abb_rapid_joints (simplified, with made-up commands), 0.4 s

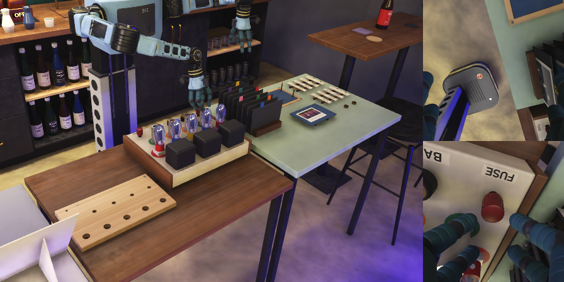R joints 92 2 -110 87 75 -66 -11, 467 79 127, 29 6 -96, -21 98 0, 30, tips 19 -23 131, 19 23 131, -19 23 131, -19 -23 131. L joints 101 90 -85 117 -83 104 6, 372 400 305, 0 0 -100, 93 -37 0, 112, tips 19 66 131, 19 -66 131, -19 -66 131, -19 66 131. Torso joints 733. Base. Camera 1570 -1032 952, -57 62 -54, 70 71 7
T_ROB_R: MoveAbsJ [92.0,1.8,-110.1,87.0,75.4,-65.7,-11.2], v10, fine, tool0;
T_ROB_R: g_MoveTo 30.0;
T_ROB_R: Set_thumb [18.6,-23.1,131.0];
T_ROB_R: Set_index [18.6,23.1,131.0];
T_ROB_R: Set_middle [-18.6,22.8,130.8];
T_ROB_R: Set_ring [-18.6,-22.8,130.9];
T_ROB_L: MoveAbsJ [101.0,90.2,-85.1,117.2,-82.7,104.1,5.8], v10, fine, tool0;
T_ROB_L: g_MoveTo 111.7;
T_ROB_L: Set_thumb [18.6,66.1,131.0];
T_ROB_L: Set_index [18.6,-66.1,131.0];
T_ROB_L: Set_middle [-18.6,-66.1,131.0];
T_ROB_L: Set_ring [-18.6,66.1,131.0];
Set_torso [733.1];
Set_base [0.0,0.0,0.0];

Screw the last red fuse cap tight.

T_ROB_R: MoveAbsJ [88.3,8.0,-106.3,85.5,87.3,-57.0,-82.6], v80, fine, tool0;
T_ROB_R: g_MoveTo 30.5;
T_ROB_R: Set_thumb [18.4,-23.8,130.5];
T_ROB_R: Set_index [18.6,23.8,130.8];
T_ROB_R: Set_middle [-18.6,22.3,130.9];
T_ROB_R: Set_ring [-18.6,-22.2,130.8];
T_ROB_L: MoveAbsJ [101.0,90.3,-85.1,117.1,-82.7,104.1,5.8], v10, fine, tool0;
